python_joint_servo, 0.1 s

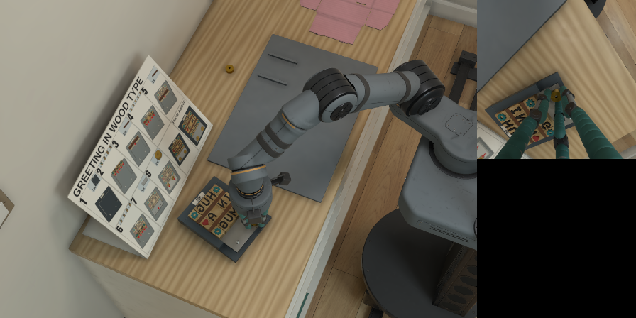R joints 19 -72 49 82 -15 58 -55, 474 296 37, -1 0 -100, -100 -3 1, 23. Torso joints 721. Base. Camera 142 884 1644, 24 -40 -88, -91 -41 -6
arm.servo_j([0.340, -1.256, 0.863, 1.424, -0.264, 1.004, -0.955])
arm.gripper.move(0.023)
torso.move(0.721)
base.move(0.000, 0.000, 0.000)

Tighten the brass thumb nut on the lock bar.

arm.servo_j([0.399, -1.318, 0.900, 1.361, -0.270, 1.032, -0.451])
arm.gripper.move(0.021)
torso.move(0.725)
